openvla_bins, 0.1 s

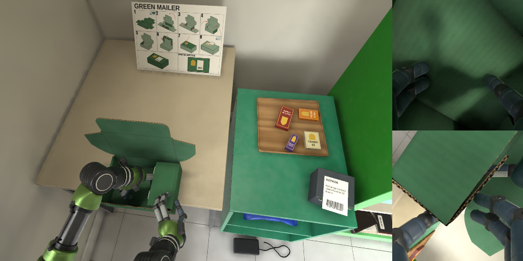R -85 232 769, -12 -62 78, -67 -53 -52, 36, tips 0 -27 144, 12 29 146, -12 23 146. L -205 213 853, 3 49 87, 90 -40 19, 72, tips 0 45 146, 12 -44 147, -12 -45 147. Base. Camera 859, -4 -49 -87

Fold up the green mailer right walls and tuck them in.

128 128 128 128 128 128 80 128 127 128 128 129 128 128 128 128 128 128 128 128 128 128 115 128 128 128 128 128 128 128 129 128 128 128 128
